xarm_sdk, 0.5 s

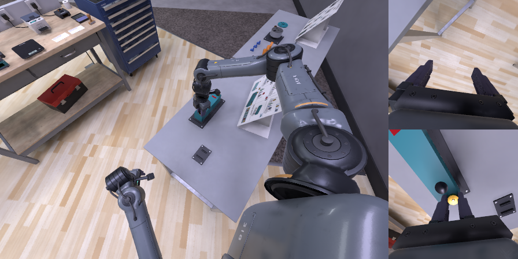R 417 -504 94, -1 0 -100, -90 43 1, 25. L 464 -9 62, -1 -5 -100, -56 83 -3, 94. Base. Camera 193 -55 812, 24 -40 -88, -86 -52 0
right.set_servo_cartesian([417.5, -504.3, 94.0, 179.6, -0.3, -115.6])
right.set_gripper_position(225)
left.set_servo_cartesian([463.7, -8.7, 61.6, -178.1, -1.9, -146.1])
left.set_gripper_position(850)
base.move(0.0, 0.0, 0.0)

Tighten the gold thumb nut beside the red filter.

right.set_servo_cartesian([417.9, -504.1, 94.0, 179.8, -0.2, -181.9])
right.set_gripper_position(144)
left.set_servo_cartesian([463.9, -8.7, 61.6, -178.1, -1.9, -146.1])
base.move(0.0, 0.2, 0.0)
